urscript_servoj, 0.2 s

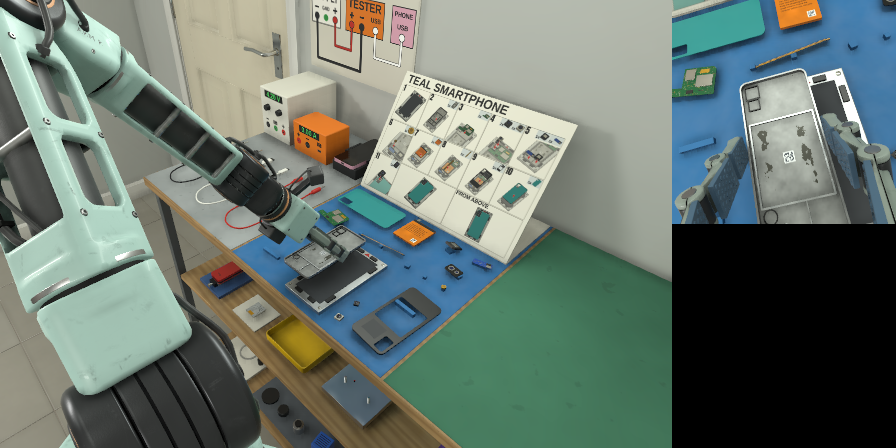R joints -57 46 -46 123 -26 -2 -97, 556 36 72, 53 -30 -79, -51 -86 -1, 73. Torso joints 405. Base. Camera -120 -171 647, 77 21 -60, 26 -96 0
servoj([-0.9902, 0.7967, -0.8084, 2.1514, -0.4505, -0.0276, -1.6851])
rq_move(120)
set_torso([0.405])
set_base([0.000, 0.000, 0.0000])

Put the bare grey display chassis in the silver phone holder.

servoj([-0.9967, 0.8614, -0.8482, 2.2095, -0.4372, -0.1322, -1.6709])
rq_move(131)
set_base([0.000, 0.000, -0.0001])
